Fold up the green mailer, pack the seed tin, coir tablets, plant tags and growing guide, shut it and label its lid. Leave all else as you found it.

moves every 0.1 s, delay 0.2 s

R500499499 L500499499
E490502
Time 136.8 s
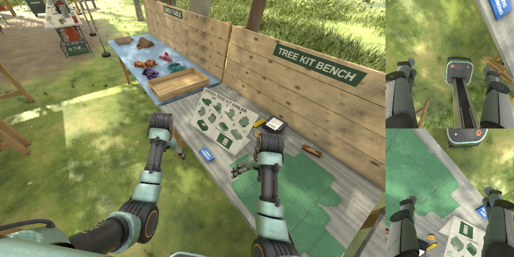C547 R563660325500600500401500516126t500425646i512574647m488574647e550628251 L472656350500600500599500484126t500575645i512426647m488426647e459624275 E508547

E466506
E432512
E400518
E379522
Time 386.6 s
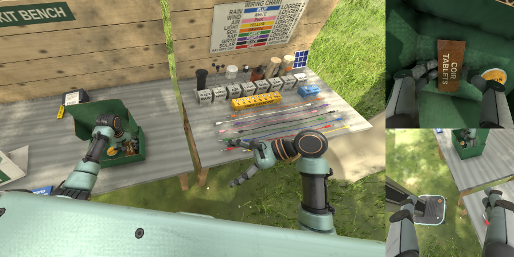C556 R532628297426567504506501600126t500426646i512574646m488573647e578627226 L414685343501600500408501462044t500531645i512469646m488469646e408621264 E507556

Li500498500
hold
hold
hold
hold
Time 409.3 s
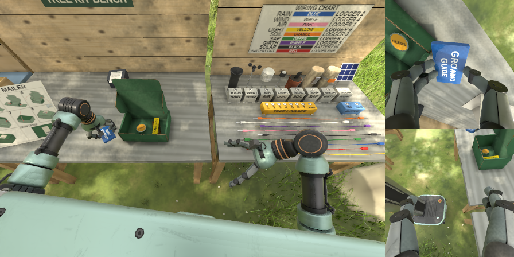C556 R532628298426567504506501600126t500426646i512574646m488573647e578627226 L393660352495598518419507441050t500534645i512464647m488469646e386607263 E507556

L541493512502524501500
L541497516502523502500
L539499520501520502500
L534500524501517502500
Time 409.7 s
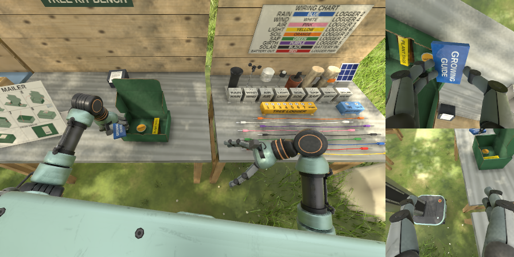C556 R532627298426567504506501600126t500426646i512574646m488573647e578627226 L410656356501598522404507472050t500534645i512464647m488469646e395613266 E507556

L522504530501511501500
L510510533
L502518527500501500500
L500525517
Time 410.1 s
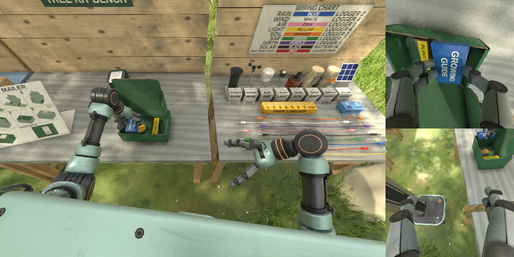C556 R532628298426567504506501600126t500426646i512574646m488573647e577627226 L423656366504597523400505496050t500534645i512464647m488469646e411618276 E507556

L499532507
L500533502
L500529499
L500525499
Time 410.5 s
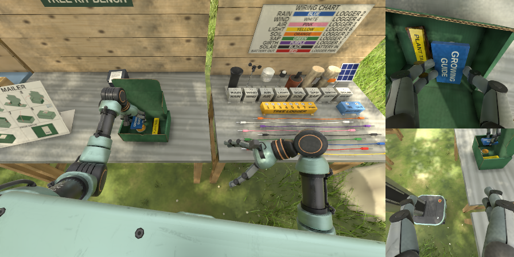C556 R532628297426567504506501600126t500426646i512574646m488573647e578627225 L424667374504597522400505497050t500534645i512464647m488469646e418617282 E507556

L500520499
L500514499
L500507499
hold
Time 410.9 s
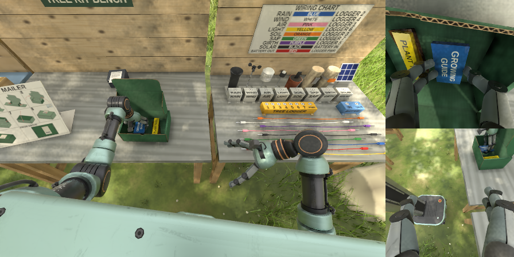C556 R532628297426567504506501600126t500426646i512574646m488573647e578627226 L424678375504597522400505497050t500534645i512464647m488469646e420618282 E507556

hold
hold
hold
hold
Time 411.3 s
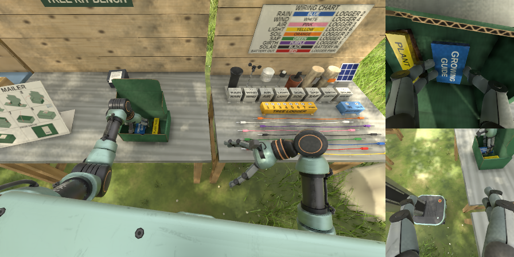C556 R532628297426567504506501600126t500426646i512574646m488573647e578627226 L424680375504597523400505497050t500534645i512464647m488469646e421618282 E507556

L499498499
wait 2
L500499499
hold
R501499501t500504500i500495500m500496500 Lt500490498i500511498m500503500
R505499510498500502500t500512500i500488500m500488500 Lt500497500i500504500m500501500
R510498520495500504500i500488500m500488500 Lt500501500i500499500m500499500
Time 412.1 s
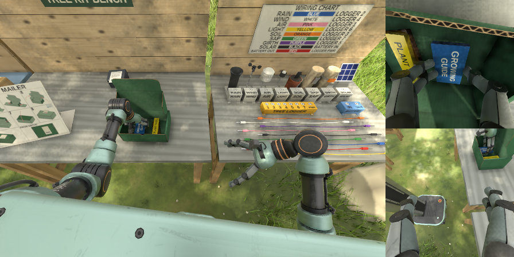C556 R532627297426567504506501600126t500426646i512573646m488573647e578627226 L424680375504597523400505497050t500534645i512464647m488469646e420618282 E507556

R513497526494500505500t500509500i500489500m500489500 Lt500502500i500498500m500498500
R514495527495501505500t500507500i500489500m500489500 Lt500503500i500497500m500496500
R514493526495502505500i500488500m500489500 Lt500504500i500496500m500495500
R514491524496502505500t500506499i500489500m500489500 L500496499t500506500m500491500
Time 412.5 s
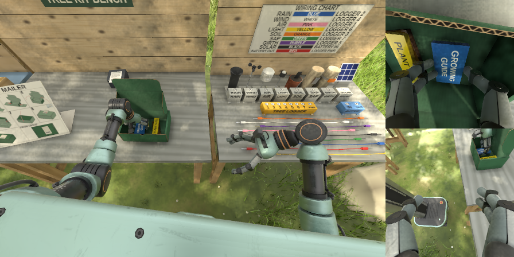C556 R536627306423563500506507600102t500439646i512558647m488558647e581626233 L424680375504597523400505497053t500536645i512462647m488468646e420618282 E507556

R513490523496502505500t500507499i500488500m500489500 L500483498t500505500
R514489523496502505500t500508500i500488500m500489500 L500467497
R515488523496502506500t500508500i500488500m500489500 L500453493
R515487522497502506500t500509500i500495500m500490500 L500448487t500495500i500504499m500505500
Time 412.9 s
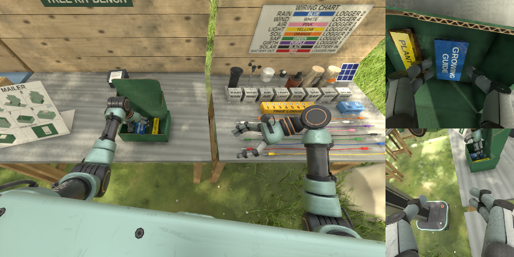C556 R542623316418557498508514599080t500447645i512544647m488544647e586623243 L424676374504597523400505497065t500541645i512458647m488460646e420618281 E507556

R515485521497503505500t500509500i500495500m500495500 L502454474500499498500t500488500i500512499m500512500
R515484520497503505500t500509500i500496500m500496500 L507465463499496496500t500488500m500512500
R515483519497503506500i500499500m500499500 L518464471498490489500t500488500i500512500m500512500
R515483519497503506500t500506499i500494499m500493499 L530457488497484483500t500497500m500506500
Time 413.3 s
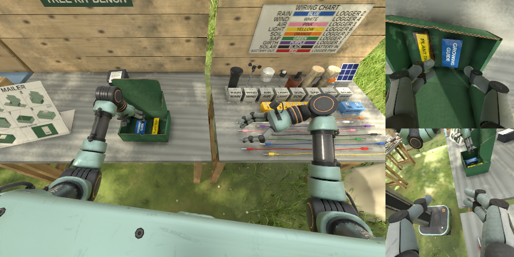C556 R548618325414550498509520598060t500458646i512535647m488534647e589618252 L424657367505597523400506496051t500534645i512465646m488466646e414618278 E507556

R515483519497503506500t500503500i500499500m500499500 L538451499495481480500t500496499i500503499
R516483519498503506500t500505499i500496499m500496499 L540449500493481479500t500497500i500502500m500502500
R516481517498503506500t500502500i500501500m500502500 L539447499492482479500t500498500
R516479516498503506500 L538446497491482479500t500493498i500506499m500506498
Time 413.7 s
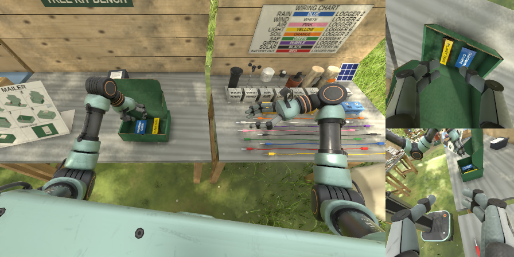C556 R555611334409543499511525596050t500464645i512532646m488531647e593613259 L437640362522595521407527473036t500527645i512474646m488474646e410617277 E507556

R515479514498503506500 L537448496490483480500t500500501i500501500m500500501
R514481513499503506500 L537448497489483480500t500495499i500504499m500504499
R509488508 L539449498488482479500t500501501i500501501m500501501
R503495503500501501500 L540449499486482479500t500496499i500503500m500503499
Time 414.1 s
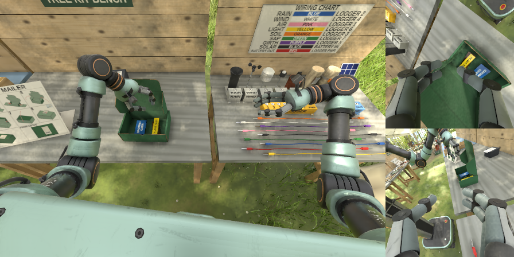C556 R561603340406534502513529595049t500466645i512532646m488532646e596608265 L453618361543589517428545447029t500523645i512477646m488477646e413613286 E507556

R500498499500501500500 L539448498484483479500t500502501i500500501m500500501
L538447497482484479500
L536446494481486480500t500502501
L535446491480487481500
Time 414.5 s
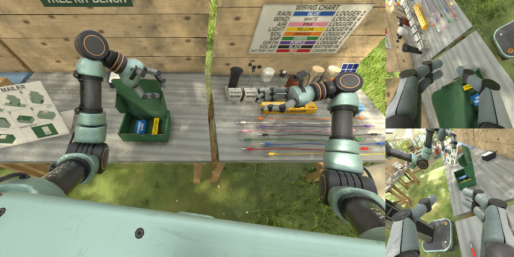C556 R563601342405532503514529595049t500466645i512532646m488532646e597606267 L469597360563577512457547423026t500522645i512478646m488479646e419608295 E507556

L532446488478489483500
L528449486479492485500
L517467490486495491500
L506486494
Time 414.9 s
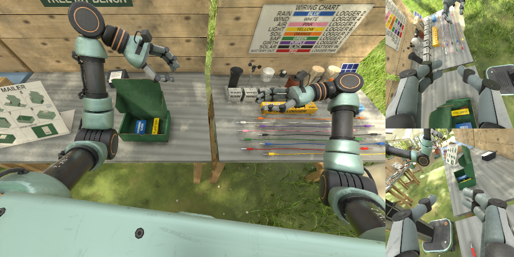C556 R563601342405532504514529595049t500466645i512532646m488532646e597606266 L484575356578562504482529406028t500523646i512478647m488478647e427601304 E507556

hold
hold
L499500499
hold
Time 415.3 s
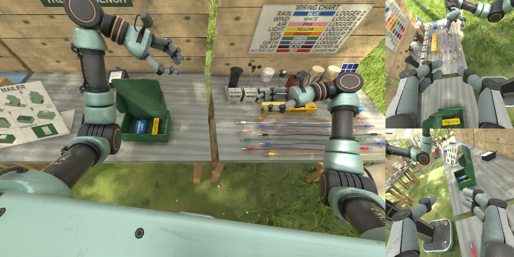C556 R563601342405532504514529595049t500466645i512532646m488532646e597606266 L487569354581558501486521403028t500523646i512478647m488478647e430599306 E507556

L500500499
R499499498 L500500499
hold
hold
R499499499
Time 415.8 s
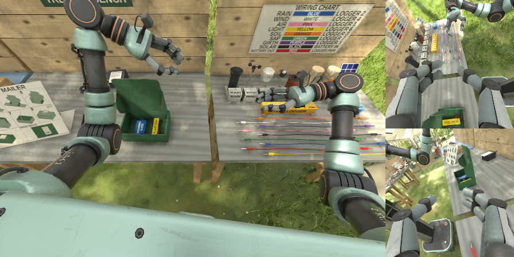C556 R563601342405532504514529595049t500466645i512532646m488532646e597606266 L487569354582558501486521403028t500523646i512478647m488478647e430599306 E507556

hold
B501502501
B504510502
B509521504
B514533506
